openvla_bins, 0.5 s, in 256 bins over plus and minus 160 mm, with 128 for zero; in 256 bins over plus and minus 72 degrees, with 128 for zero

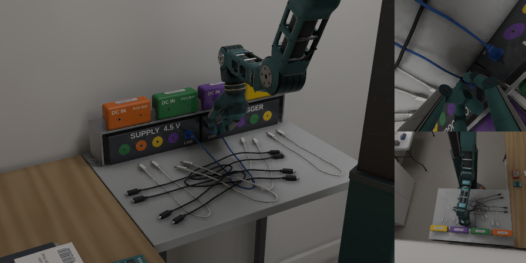R 70 -2 1630, -27 67 70, -49 -72 50, 20, tips 0 29 105, 13 7 154, -10 6 152. Base. Camera 1563, 0 -90 -43

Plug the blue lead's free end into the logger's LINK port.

131 131 125 128 128 128 10 128 128 129 128 128 128 128 128 128 128 128 128
